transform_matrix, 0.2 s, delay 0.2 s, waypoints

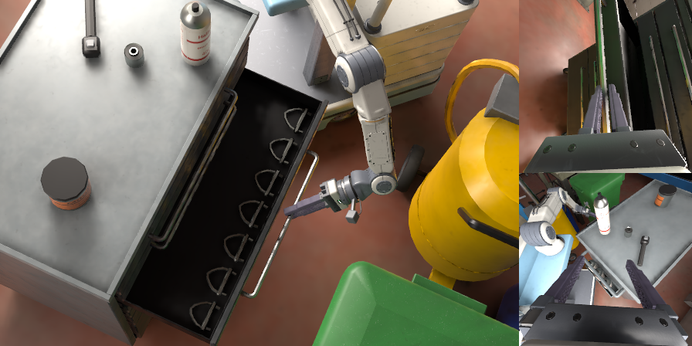R 618 -11 535, -12 73 -67, 99 0 -17, 80. L 452 691 36, 89 -7 -44, 39 -38 84, 12. Camera 857 1171 1999, -18 -29 -94, -93 35 7
right matrix: 0.125 0.985 -0.118 0.618 0.683 0.001 0.730 -0.011 0.720 -0.171 -0.673 0.535; gripper: 0.080
left matrix: 0.228 0.386 0.894 0.452 0.924 -0.376 -0.073 0.691 0.308 0.842 -0.443 0.036; gripper: 0.012

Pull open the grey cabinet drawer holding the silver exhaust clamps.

right matrix: 0.125 0.985 -0.117 0.618 0.683 0.001 0.731 -0.011 0.720 -0.171 -0.673 0.535
left matrix: 0.228 0.386 0.894 0.452 0.924 -0.376 -0.073 0.691 0.308 0.842 -0.442 0.036; gripper: 0.028
